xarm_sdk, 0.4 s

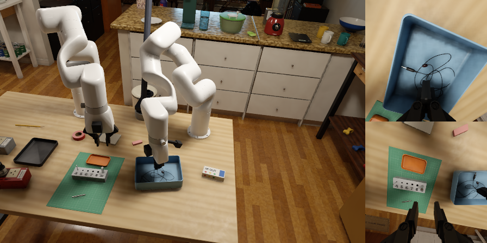R 449 -19 203, 0 0 -100, -30 95 0, 30. L 405 195 74, -1 0 -100, 78 63 0, 0. Camera 1136 393 902, -78 -11 -61, -19 98 6
right.set_servo_cartesian([448.7, -19.4, 202.9, -179.9, 0.0, -162.4])
right.set_gripper_position(286)
left.set_servo_cartesian([404.8, 195.0, 74.0, -179.8, -0.3, 129.0])
left.set_gripper_position(0)

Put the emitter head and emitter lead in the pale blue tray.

right.set_servo_cartesian([448.7, -19.5, 202.8, -179.9, 0.0, -162.4])
left.set_servo_cartesian([404.6, 195.2, 45.2, -180.0, 0.0, 129.0])
left.set_gripper_position(5)
